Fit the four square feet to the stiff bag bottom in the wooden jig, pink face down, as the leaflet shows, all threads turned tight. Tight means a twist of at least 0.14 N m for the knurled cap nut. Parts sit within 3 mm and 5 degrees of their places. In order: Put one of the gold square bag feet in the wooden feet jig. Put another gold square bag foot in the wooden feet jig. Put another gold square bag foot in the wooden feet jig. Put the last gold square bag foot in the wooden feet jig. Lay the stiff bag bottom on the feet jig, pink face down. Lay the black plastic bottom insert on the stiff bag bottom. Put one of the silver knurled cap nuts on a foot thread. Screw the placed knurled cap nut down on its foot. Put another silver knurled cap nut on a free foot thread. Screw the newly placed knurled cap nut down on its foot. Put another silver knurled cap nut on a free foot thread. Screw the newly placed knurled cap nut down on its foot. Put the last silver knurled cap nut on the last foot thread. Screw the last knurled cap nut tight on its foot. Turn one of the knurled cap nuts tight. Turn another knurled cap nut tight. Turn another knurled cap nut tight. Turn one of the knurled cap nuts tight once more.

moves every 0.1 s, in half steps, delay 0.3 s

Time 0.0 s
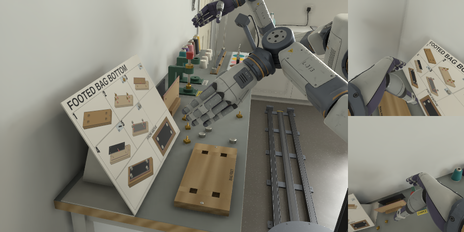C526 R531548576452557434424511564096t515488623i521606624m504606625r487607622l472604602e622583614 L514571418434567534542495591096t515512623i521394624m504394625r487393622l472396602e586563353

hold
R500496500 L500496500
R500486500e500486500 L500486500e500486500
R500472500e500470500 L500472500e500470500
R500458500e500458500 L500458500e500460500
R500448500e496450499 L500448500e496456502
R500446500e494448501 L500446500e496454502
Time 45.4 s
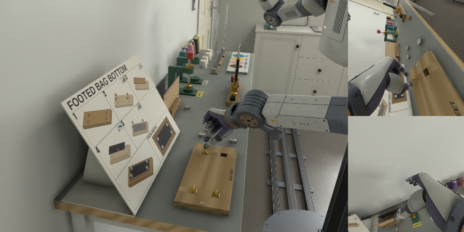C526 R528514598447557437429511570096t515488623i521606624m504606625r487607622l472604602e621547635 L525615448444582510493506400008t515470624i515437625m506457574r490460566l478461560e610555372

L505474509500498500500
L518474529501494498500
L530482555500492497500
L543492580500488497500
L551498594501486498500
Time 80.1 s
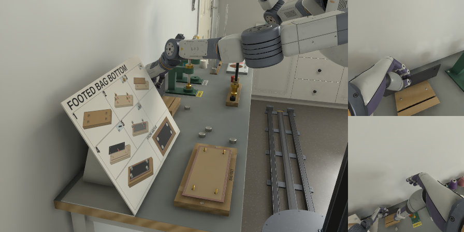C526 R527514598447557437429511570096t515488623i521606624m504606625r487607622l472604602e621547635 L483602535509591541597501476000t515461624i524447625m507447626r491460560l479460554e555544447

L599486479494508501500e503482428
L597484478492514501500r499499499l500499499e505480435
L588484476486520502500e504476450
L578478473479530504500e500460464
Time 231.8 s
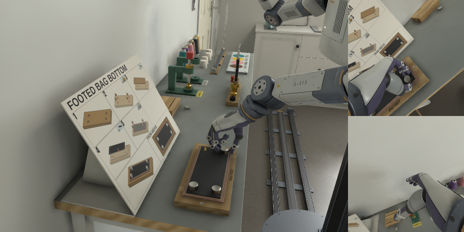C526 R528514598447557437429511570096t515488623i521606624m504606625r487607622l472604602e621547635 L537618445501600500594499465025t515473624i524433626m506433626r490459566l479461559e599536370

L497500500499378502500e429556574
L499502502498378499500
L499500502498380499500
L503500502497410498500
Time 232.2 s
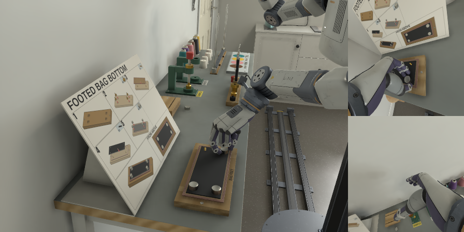C526 R528514598447557438429511570096t515488623i521606624m504606625r487607622l472604602e621547635 L537618445500600501595500531025t515473624i524433626m506433626r490459566l479461559e591545378

L504502501497456498500
hold
L500500500
Le494492501
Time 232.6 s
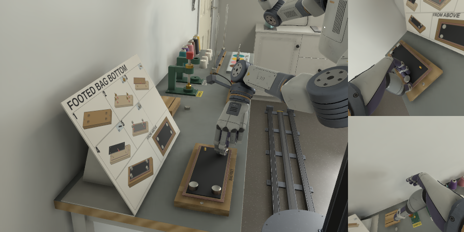C526 R527514599447557438429511570096t515488623i521606624m504606625r487607622l472604602e621547635 L537618445500600500542500591025t515473624i524433626m506433626r490459566l479461559e580557392

hold
hold
L500500500501502498500t500496501i500506500m500506500
L501500498501504498500
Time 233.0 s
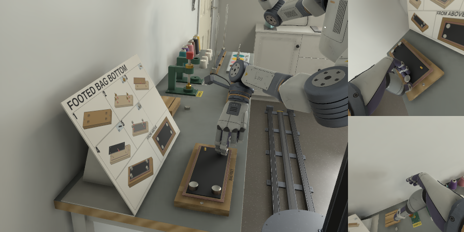C526 R528514598447557438429511570096t515488623i521606624m504606625r487607622l472604602e621547635 L537618445500600500540500591025t515473624i524433626m506433626r490459566l479461559e579557394

L500500500500512500500t500495500
L500500500500526500500t500498499i499502499m500501499
L500500500500562500500t500498499m500502499
L500500500502596501500t500497500m500503499e539454439
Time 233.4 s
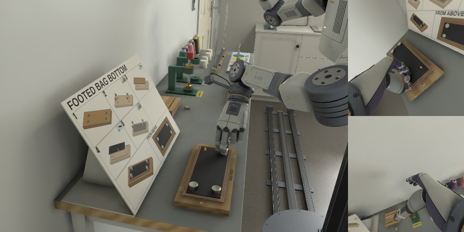C526 R528514598447557437429511570096t515488623i521606624m504606625r487607622l472604602e621547635 L537618445501600500542500591018t515470625i524438626m507437626r490459566l479461559e579556393

L503500500502614501500t500498499m500502499
L503500500500618500500t500494498i500503499m500504498r500500499l500500499
L503500500500620500500t500490497i500505499m500505498r500500497l501500497e565442434
L500498500502616501500t500489497i499506498m500505498
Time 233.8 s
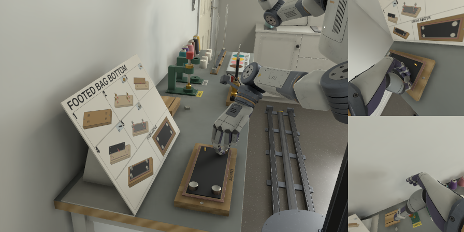C526 R527514599447557437429511570096t515488623i521606624m504606625r487607622l472604602e621547635 L537618445501600500575500567017t515469624i523438625m506437626r490459566l479461559e584551386

L500498500503600500500t500487496i499507498m499507497r500500497
L500498500503586500500r500500497l501500497
L500498500503578500500t500489497i499506499m500506498e506460489
L500498500502566501500r500500497
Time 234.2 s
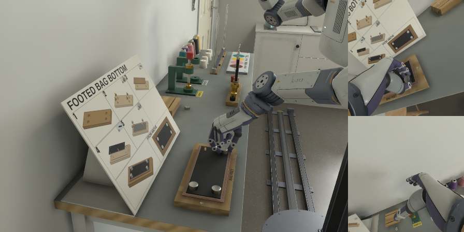C526 R528514598447557437429511570096t515488623i521606624m504606625r487607622l472604602e621547635 L537619445500600499598499479015t516468624i523439625m507438625r490460564l479461557e596540372

L498498499502554501500r500499497l500500498e482458503
L500498500500546500500t499490497i499505498m500505498
L500498500500544500500t499492498i500504499m500504499r500499497l500499498
L500500500500544500500t499493498i500503499m500503499
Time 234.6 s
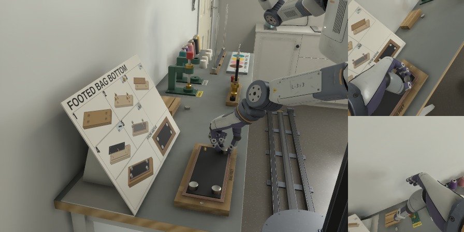C526 R527514598447557438429511570096t515488623i521606624m504606625r487607622l472604602e621547635 L538619445500600500574500433014t516468624i523440626m506438625r490460560l479461554e598532370

L497500500500548500500t499494499r500499498l500499499e488510508
L497500500500554500500t499495499i499502499m500502499r500498499l500499500e500536503
L500500500500558500500t499495499r500499500e502546504
Re495504496 L500498500500558500500t499496498i499501499m500501499r500500501l500500501
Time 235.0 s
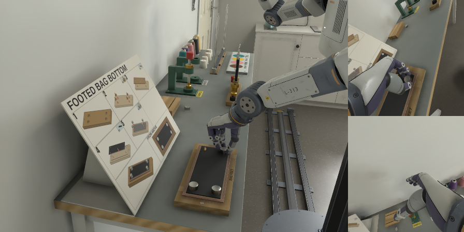C526 R528514598447557437429511570096t515488623i521606624m504606625r487607622l472604602e621547635 L537619444500600499550500413015t515469624i524440626m507438625r490459557l479460552e594525372

L500500500500572500500t499496499r500501502l500500502e475532521
L499500502500594500500r500501502
L499500502500612500500t499492498i500504499m500503499
L499498502500618500500t499488496i499506498m500505498r499499499l500500499e422516569
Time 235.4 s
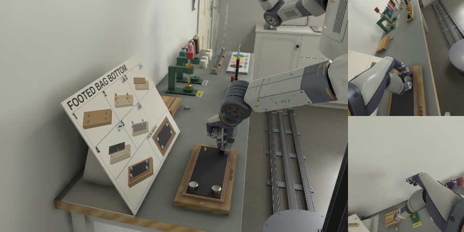C526 R528514598447557438429511570096t515488623i521606624m504606625r487607622l472604602e621547635 L537618444500600499517499401016t515469624i524439625m507438625r490458557l478459552e593532373

L499500502498620499500l500499498
L498498503498622499500t499489497r500499498
L499498504498620499500r500499498e435498579
L500498503498620499500t498488497i499507498m499505498e440482575
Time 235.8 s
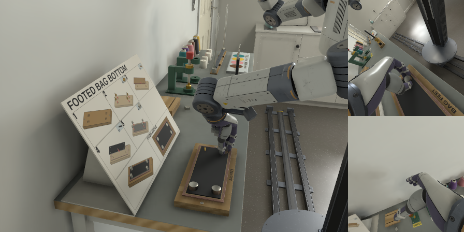C526 R527514598447557438429511570096t515488623i521606624m504606625r487607622l472604602e620547635 L537619444499600501438500422015t516468624i524439625m507438625r490458559l478459553e581538383

L500498503497620500500l500500499
L499498504497620500500e464482555
L499498504497594500500t498490497i499506499m500504499r500500499
L500498503497550500500t498491498i499505499
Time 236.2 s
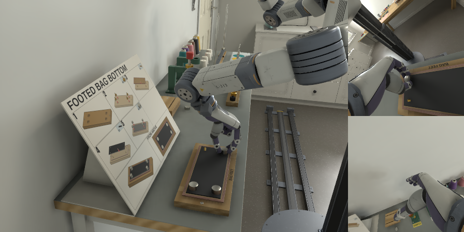C526 R527514598447557438429511570096t515488623i521606624m504606625r487607622l472604602e620547635 L537619444500600502400500496014t516468624i524439625m506438625r490457557l478458552e568537398

Lt497493498m500504499
Lt497494498i499505498m500503499
L500498503500502500500t497496498i499504498m500502499r500500501l501500501
Lt497497499i499503499r500501502
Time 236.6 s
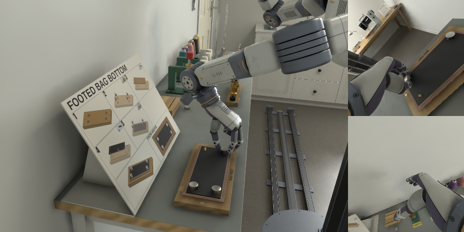C526 R527514598447557438429511570096t515488623i521606624m504606625r487607622l472604602e621547635 L537619444500600501412500547015t516468624i524439626m506438625r490457556l478458551e563535405

Lr500501503l501501502
Lt498496499r500500501
L502498501499496502500t500498500i500502500m500501500r500500499l500500499
L502500501499484502500t502501500i500499500m500499500
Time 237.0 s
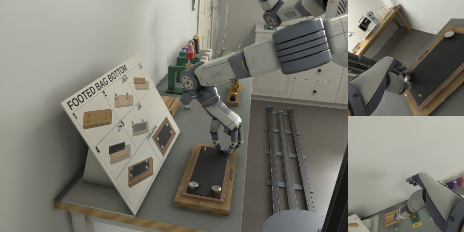C526 R527514598447557438429511570096t515488623i521606624m504606625r487607622l472604602e621547635 L537618444501600501412500548016t515469624i524438625m506437625r490458557l478458552e563535406

L500500500499446502500t502503500i500497500m500497500r500500498
L500500500500406500500t501504500m500496500r500499499e521512468
L501502498500386500500t500503500i500498499
L501502496500380500500e541508438
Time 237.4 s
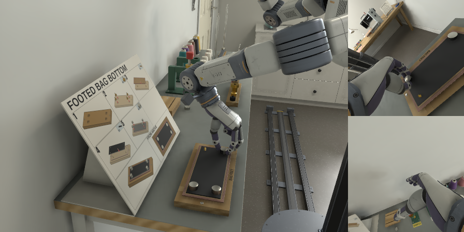C526 R527514598447557437429511570096t515488623i521606624m504606625r487607622l472604602e621547635 L537618445500600501410500544017t514469624i524437626m506437626r490458557l478459552e563535405

L501502496500380500500r500501502l500501501
L501498498500380500500i500499500r500500504l501502505
L503500500500378500500r500501504l500501504e569490422
L502500497500378500500r500502507l500501503
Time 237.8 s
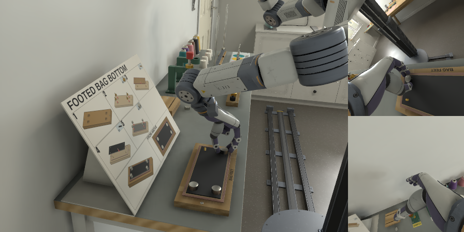C526 R527514598447557437429511570096t515488623i521606624m504606625r487607622l472604602e621547635 L537619445500600500404500471024t515473624i524434625m506433626r490457556l478459551e569537396

L502500497502382501500r500502505l500500502
L503500500502388501500r500501504
L503500502502408501500r500500502l501500502e550470460
L503498502500432503500
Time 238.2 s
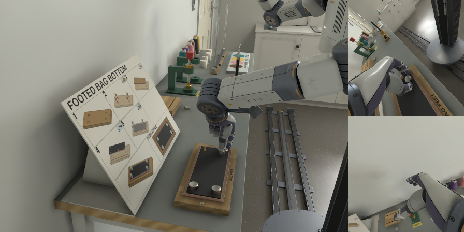C526 R528514598447557437429511570096t515488623i521606624m504606625r487607622l472604602e621547635 L537618444500600499470499405024t515473624i524434625m506433626r490459563l478460555e583536381

L502500501499444502500l500500502
L502502501500446500500l500500502
L500500500500448500500e509480492
L502500501500452500500
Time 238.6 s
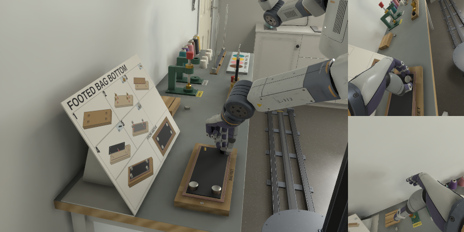C526 R528514598447557437429511570096t515488623i521606624m504606625r487607622l472604602e621547635 L537618444500600499530499405024t515473624i524434625m506433626r490460566l479461557e593531372

L502500501502454501500
L502500501502452501500
L500500500500452500500
L498500499500448500500
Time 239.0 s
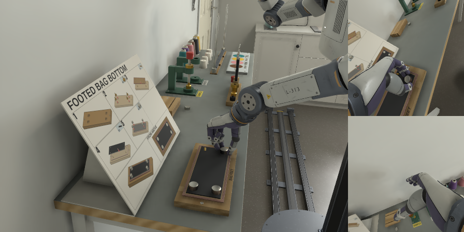C526 R528514598447557437429511570096t515488623i521606624m504606625r487607622l472604602e621547635 L537619445500600499562499421024t515473624i524434625m506433626r490460566l478461559e596528371

L497500500500434500500e499526504
L497500500500420500500
L498498503500408500500
L499500502500394500500
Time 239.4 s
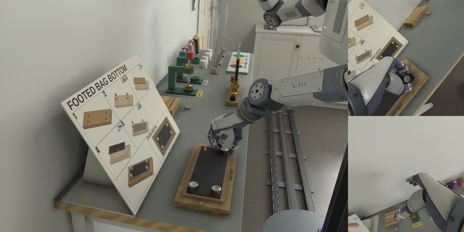C526 R528514598447557437429511570096t515488623i521606624m504606625r487607622l472604602e621547635 L538619445500600500583499444024t515473624i524434625m506433626r490460566l478461559e599533370

L499500502499384502500e437554557
L499500502497380500500
L498500503498380499500
L499502502498378499500e442556582
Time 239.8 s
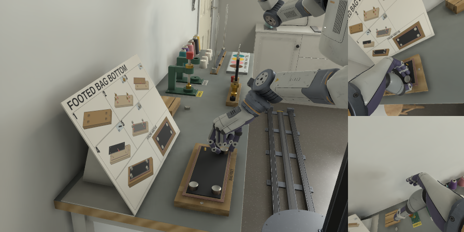C526 R528514598447557438429511570096t515488623i521606624m504606625r487607622l472604602e621547635 L537618445501600501599499516024t515473624i524434625m506433626r490460566l478461559e594542374

L502502501498400499500
L502500501498446499500
hold
hold
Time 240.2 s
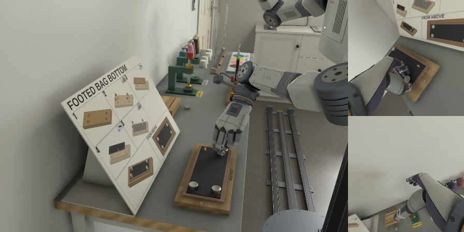C526 R527514598447557438429511570096t515488623i521606624m504606625r487607622l472604602e621547635 L537618445499600501553500585024t515473624i524434625m506433626r490460566l478461559e582553389

hold
Lt500495500i500504500m500506499
L499502502500506500500
L500500500500514500500i500504500m500505500
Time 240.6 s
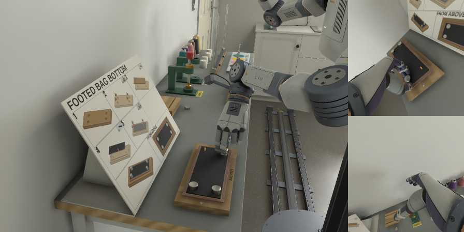C526 R528514598447557438429511570096t515488623i521606624m504606625r487607622l472604602e621547635 L537618445500600500540500592024t515473624i524434625m506433626r490460566l478461559e579556393

L500500500500526500500t500499499i500499500m500501499
L500500500500560500500t500494498i499501499m500503498r500500499l500500499
L500500500500596500500t500492497i499502499m500504498r500500497l501500497e537452437
L501498498500616500500
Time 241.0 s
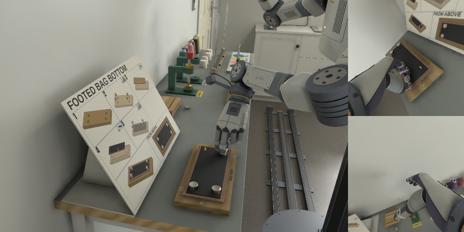C526 R527514598447557437429511570096t515488623i521606624m504606625r487607622l472604602e621547635 L537618445500600500546500589017t515469625i524437625m506437626r490460566l478461559e580556393

L503498500500618500500r500500497
L501500498500618500500t499492498i500502499m500505498r500500497l500500498e565442434
L500500500501616498500t499491497i500504499l500500498
L500498500503600500500t499489497m500507497r500500497l500499498
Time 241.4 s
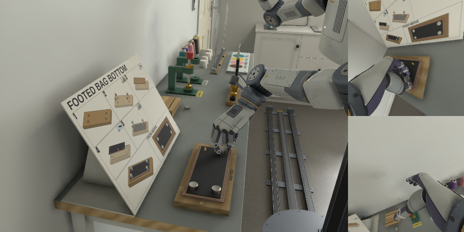C526 R528514598447557437429511570096t515488623i521606624m504606625r487607622l472604602e621547635 L537619445500600499587500549016t516468624i523438625m506437625r490460563l479461557e587548382

L500498500503588500500t500487496i499505499r500500497l500499498
L500498500502578501500t500485496m500508497l500499498
L499498502502564501500t500487496i499504499r500499498l500499498e491462498
L499498502502552501500t499491498i500502500m500506498r500499498l500499498e477456507
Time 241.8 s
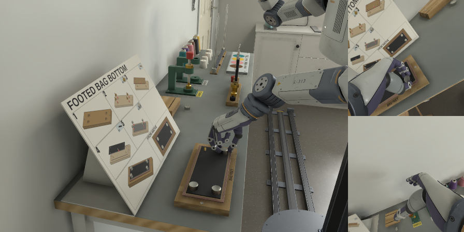C526 R528514598447557437429511570096t515488623i521606624m504606625r487607622l472604602e621547635 L538619445501600499593499464014t516467623i524438624m506437625r490460560l479460554e598537371

L499498502500546500500i500502499
L497498500500544500500t499490497i500503499r499499499
L497500500500544500500t499488496e483486509
L497500500500546500500t499485495i499505499m499508497r499499499e498520503
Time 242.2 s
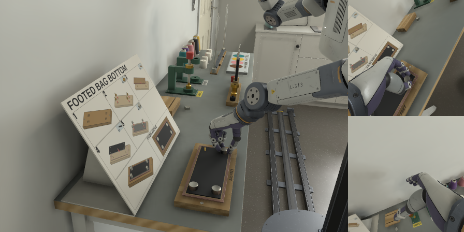C526 R528514598447557438429511570096t515488623i521606624m504606625r487607622l472604602e621547635 L538619444500600499569500428015t516468624i523438625m506437625r491459557l478459552e597529370

L499500502500552500500r500498499e504540501
L499500502500558500500t498486496e502546504
L498498503501562498500t498487496e494548511
L499498502501574498500
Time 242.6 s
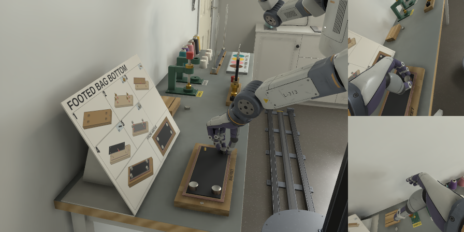C526 R528514598447557437429511570096t515488623i521606624m504606625r487607622l472604602e621547635 L537619444500600499543499410014t517468624i524439625m506438625r490458556l478458551e594527372

L499500502500596500500t497488496i500504499m500506498
L498500503500614500500t497489497i500503499m501505498
L498500503501620498500t496490497
L499500504500620497500e426510574
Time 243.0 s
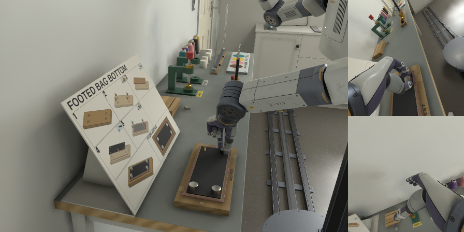C526 R528514598447557438429511570096t515488623i521606624m504606625r487607622l472604602e621547635 L537619444499600500495500400014t517468624i523439625m506438625r490457556l478458551e592535374

L500498503498620499500t496491497i499503499m500504498
L500498503497622500500e433496577
L502498501497620500500m500503499e443488572
L502498501496620499500
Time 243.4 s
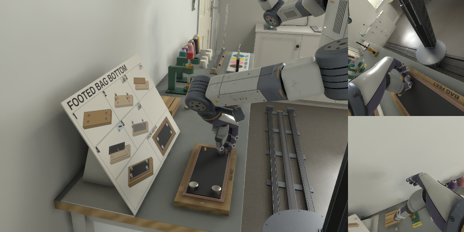C526 R527514598447557438429511570096t515488623i521606624m504606625r487607622l472604602e621547635 L537619444499600501430500429015t516468624i524439625m507439625r490457556l478458551e578540386

L503498500496620499500t499490497i499506498m500503499e465486554
L501500498497594498500t500492498
L500500497498548499500t501494499i499506499m500501500
Li499507498
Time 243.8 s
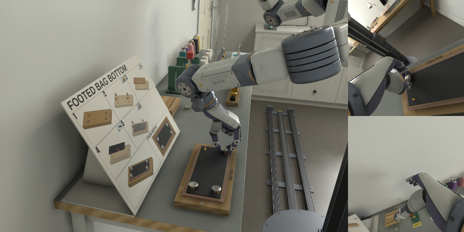C526 R528514599447557438429511570096t515488623i521606624m504606625r487607622l472604602e621547635 L537619445499600501402499518014t513467624i524436625m507440625r490457556l478458551e566538401

L498500496t501492498
hold
L498498499t501494499i499504499
L497484500t500498500i500501500
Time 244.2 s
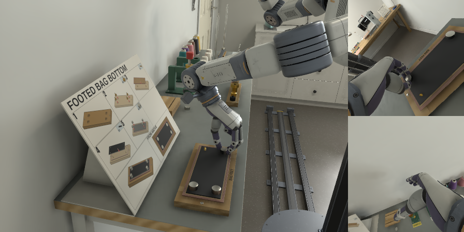C526 R528514598447557437429511570096t515488623i521606624m504606625r487607622l472604602e621547635 L537618445500600501412500548014t514468624i524436625m506440625r490457556l478458551e563536405

L495468509500492500500t500501500i500499500m500499500e494480501
L488462544500472500500t500504500i500498500m500497500
L480470583500452500500t500506500i500496500m500495500
L473484614500432500500t500508500i500494500m500491500r500502504l500501501
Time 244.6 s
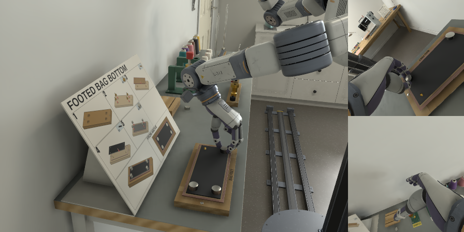C526 R528514598447557437429511570096t515488623i521606624m504606625r487607622l472604602e621547635 L537616445500600501412500548015t514467624i524435626m506439625r490457556l478458551e563536405

L470496627500420500500t501506500i500496500r500501503l500502505e478524569
L469500629500416500500r500502507l500501504e482522568
L470500624500416500500r500500504l500501503e487518558
L471500623502418501500r500500504l501500502e490516548
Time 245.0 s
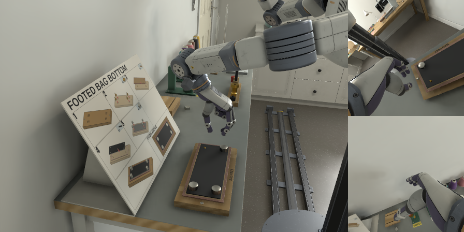C526 R527514598447557438429511570096t515488623i521606624m504606625r487607622l472604602e621547635 L532611463500600500401500512027t514474624i524430626m506433625r490458558l478459552e560536413

L471500623502418501500r500500502e494518543
L470500624502418501500r500500502l500500502e496514540
L470500627502418501500r500500502l500500502e496508540
L470502627502418501500r500500502e496508543
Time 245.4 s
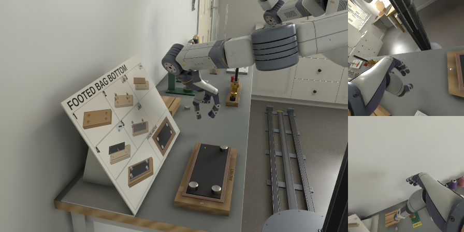C526 R528514598447557438429511570096t515488623i521606624m504606625r487607622l472604602e621547635 L526611489500600500411500454031t515476624i524430626m506430625r490459563l478460556e556540426

L469504626502416501500r500501501l500500502e497502546
L471514617502424501500r500501501e499504553
L475526605502434501500l501500501e501504557
L483536576502456501500
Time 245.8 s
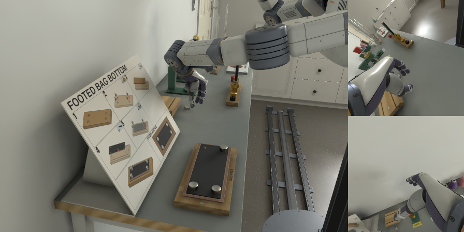C526 R528514598447557438429511570096t515488623i521606624m504606625r487607622l472604602e621547635 L520611512500600499445499416032t515476624i524430626m506430625r490459565l478460558e555542436

L489536543500476503500
L493526515
L498512503l500501500
hold
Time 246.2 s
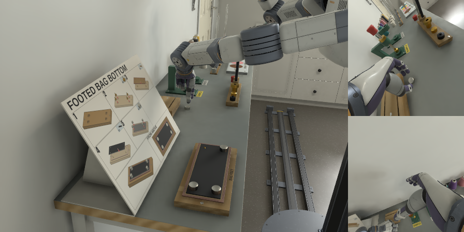C526 R528514598447557437429511570096t515488623i521606624m504606625r487607622l472604602e621547635 L515615534501600500488500401032t515476624i524430626m506430625r490460566l479460560e555543448

L500500500502500501500
L500500500
hold
hold
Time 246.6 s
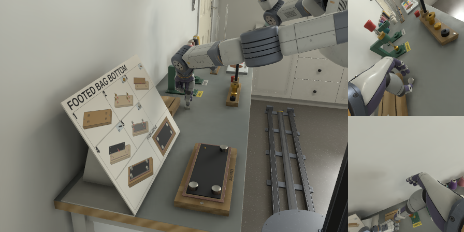C526 R528514598447557438429511570096t515488623i521606624m504606625r487607622l472604602e621547635 L514619536500600500492500400032t515476624i524430626m506430625r490460566l479461560e556545451

hold
L498514499
L496526499500498500500
L497530500
L497524500
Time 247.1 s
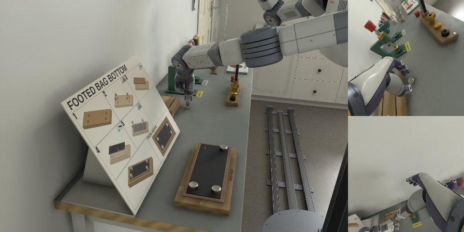C526 R528514598447557437429511570096t515488623i521606624m504606625r487607622l472604602e621547635 L514619536500600500492500400032t515476624i524430626m506430625r490460566l479461560e556545450

L500516500
hold
L500500500
hold
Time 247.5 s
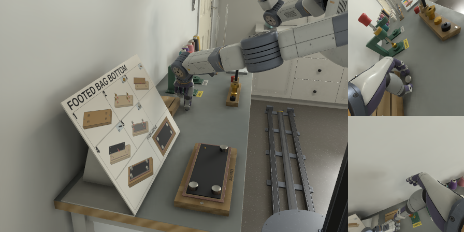C526 R527514598447557437429511570096t515488623i521606624m504606625r487607622l472604602e621547635 L513625536500600500493500400032t515476624i524430626m506430625r490460566l479461560e557549452

hold
Lt500488500i500513500m500511500
hold
Lt500489500i500507499m500511500
Lt500499499i500503499m500501499
Lt501494498i499504499m500501499r500500499l500500499
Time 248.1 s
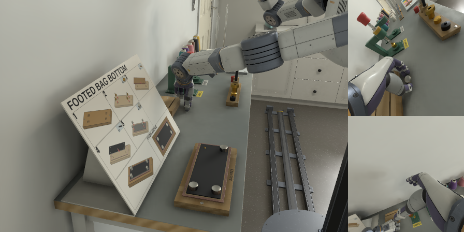C526 R527514598447557437429511570096t515488623i521606624m504606625r487607622l472604602e621547635 L514625536500600500493500400021t515472625i524435626m507435625r490460566l479461560e557549452

Lt501492497i499505499m499502498r500500497l501500497
hold
Lt501492498i499505499m500504499r500500497
Lr500500497l500500497
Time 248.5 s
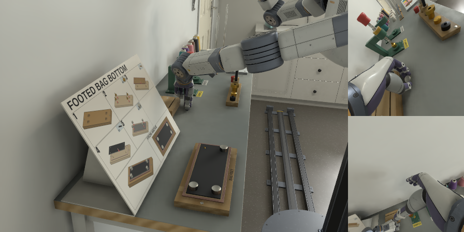C526 R528514598447557437429511570096t515488623i521606624m504606625r487607622l472604602e621547635 L514625536500600500493500400016t515469625i524439626m507438625r490460566l479461559e557549452

hold
Li499505498r500500497
L500498500r500500497l500499498
L500486500
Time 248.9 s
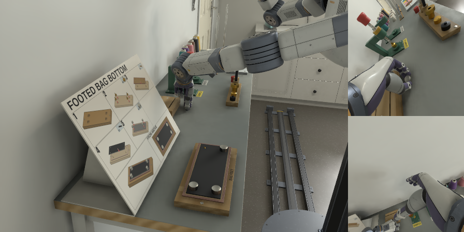C526 R528514598447557437429511570096t515488623i521606624m504606625r487607622l472604602e621547635 L514625536500600500493500400015t515469624i524439626m506438625r490460562l479461556e557549452

L499472494498496499500
L500456477500484500500r499499499l500499499
L505448458500470500500e480440425
L506454444500456500500e484420414
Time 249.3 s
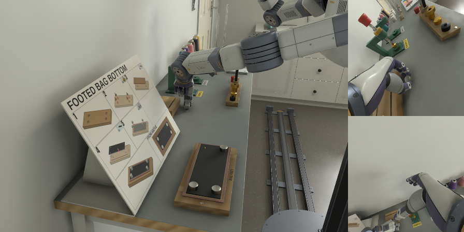C526 R527514598447557437429511570096t515488623i521606624m504606625r487607622l472604602e621547635 L513623536500600500493500400015t515469624i524440626m507438626r491460559l479460553e557549452

L509468438500446500500t500492498r500498499e487400433
L509484443501446498500e492398458
L509492451501452498500e496416476
L508500455500456497500e502446478
